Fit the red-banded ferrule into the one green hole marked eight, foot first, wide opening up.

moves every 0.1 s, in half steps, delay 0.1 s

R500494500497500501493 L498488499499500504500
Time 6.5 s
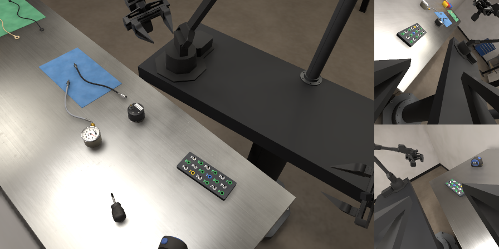C552 R487644444549527417413516454066 L593672343427538557538454580066

R507500485503498505500
R519508466507496511493
R532522439517494518500
R543534415523492526494
R552544399528490532500
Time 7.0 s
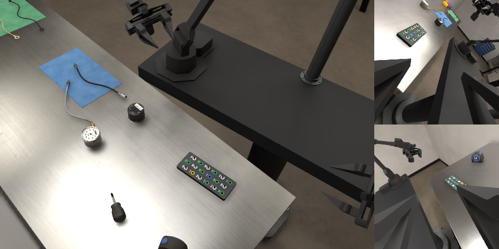C552 R491648437549537421413515453046 L593672343427538557539454580066

R560552389529488534493
R561558385529486534500
R561562385529486534493
R558566386529486534500
R558570386530486532493
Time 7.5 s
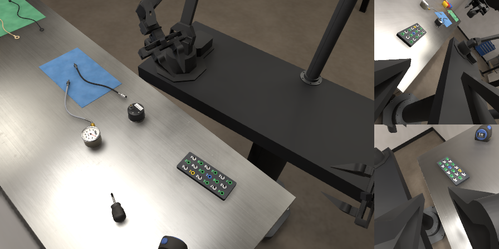C552 R502661416544563436414508449032 L593672343427538557539454580066

R558572388530486532500
R559572391530486532493
R558574394529486534500
R557578396529484534500
R554584400529484534500
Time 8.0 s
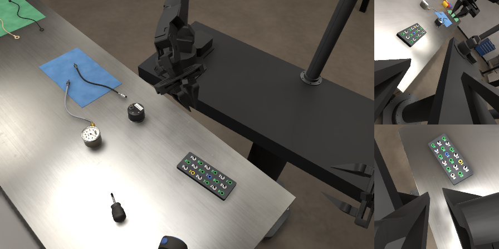C552 R513677396533584457418503443018 L593672343427538557539454580066

R553590403530486532500
R548588414528486530500
R539580428525488527500
R530562442517490520500
R522542455
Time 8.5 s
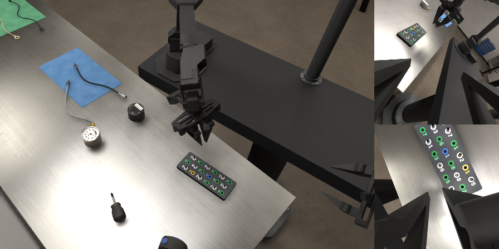C552 R521696381518596478422500437018 L593672343427538557539454580066

R514522467
R509506478
R504496487496500501500
hold
R503488490
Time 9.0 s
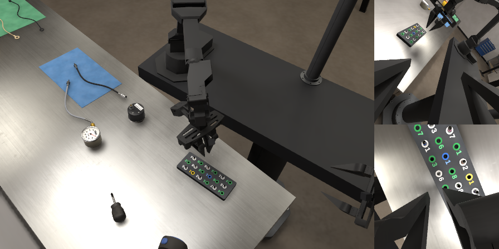C552 R522700378517596479423499436018 L593672343427538557539454580066

R505500491
R508518488494498498500
R511534485
R512542483494498498500
R513536479494498500500
R512522474492500500500
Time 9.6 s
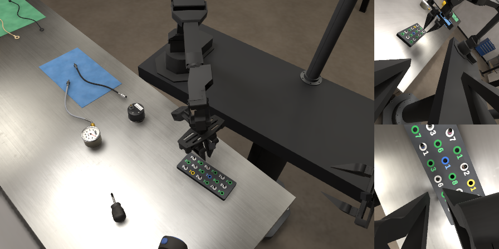C552 R523705376517596477423498436018 L593672343427538557539454580066

R512512476
R510504476
R507498479
hold
hold
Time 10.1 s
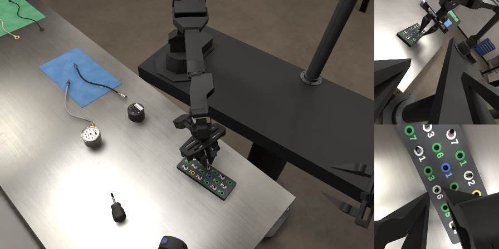C552 R524709373517596476423498436018 L593672343427538557539454580066

hold
R504486489494500498489
hold
hold
R504486489496500499497
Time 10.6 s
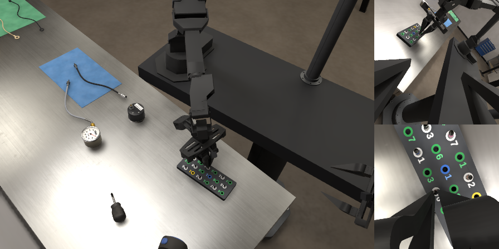C552 R525710373517596476423497436005 L593672343427538557539454580066

hold
hold
R503486490496500499508
hold
hold
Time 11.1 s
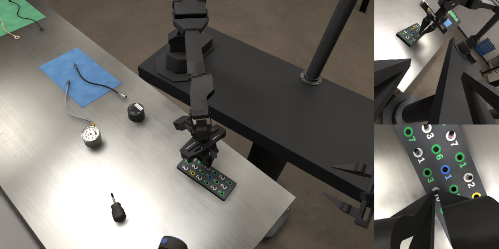C552 R525709373517595476423497436005 L593672343427538557539454580066

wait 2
R503466490492500500490
R502448488488498498500
R502438488
R502430488486498498500
R502420488
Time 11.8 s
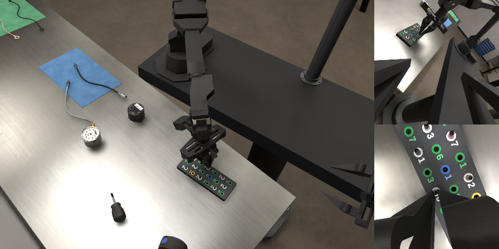C552 R525709373517596476424497435005 L593672343427538557539454580066

R498412487
R487412488
R473422487
R464456489494502500500
R461492490498502499500
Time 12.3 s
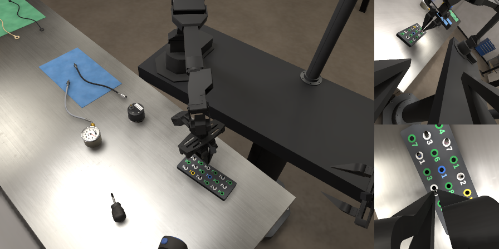C552 R522704373517595475424497435005 L593672343427537557539454580066

R474500483
R491500476496500499500
R504500474
R508494475
R508492481
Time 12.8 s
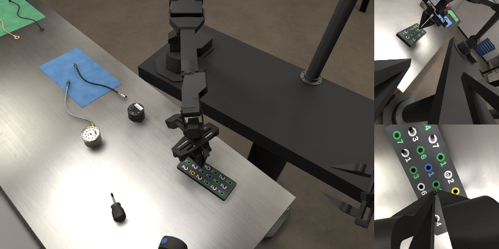C552 R519706370517595476424497435005 L593672343427537557539454580066

hold
hold
hold
R505490489
R507492490
R507494490
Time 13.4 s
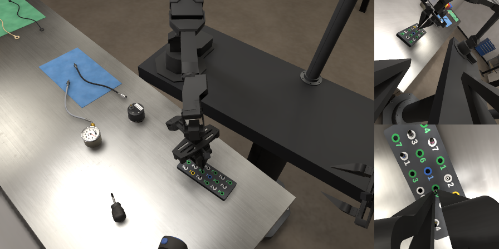C552 R519707370517595476424497435005 L593672343427537557539454580066

R508494488
R505496489
R505498489498500499500
R503500490
R503502490
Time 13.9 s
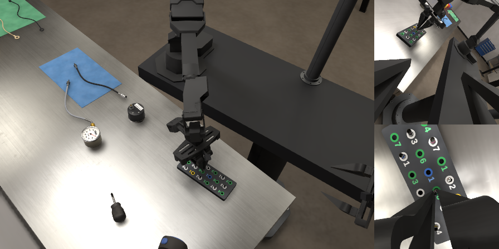C552 R520709369517596476424498435005 L593672343427537557539454580066

R502498492
hold
hold
hold
R502490492496500499512
hold
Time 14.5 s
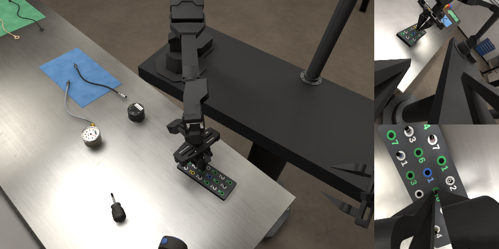C552 R520709369517596477424498435013 L593672343427537557539454580066

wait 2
R503470490494500500500
R504436489490498499500
R498402493485498500500
R490372499
R478348510485500500500
